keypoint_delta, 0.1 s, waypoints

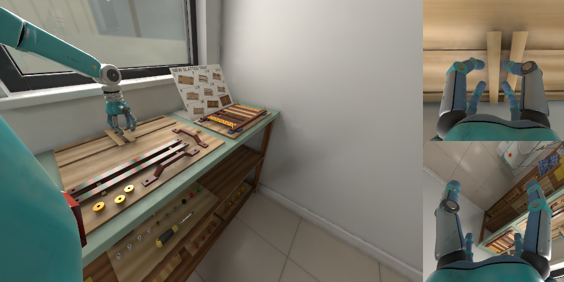R 291 -63 144, 0 100 0, -74 0 67, 126, tips 0 -73 123, 72 0 123, 0 72 123, -72 0 123. L -374 278 545, -1 100 -1, 6 0 -100, 46, tips 0 29 123, 30 0 123, 0 -30 124, -30 0 123. Base. Head 42 32. Camera 331, 0 53 85, 100 0 0

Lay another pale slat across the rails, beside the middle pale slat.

R500500500 L495513500501500505502500496t500500501i500500500m500500500r500500500 B500500500 E495498
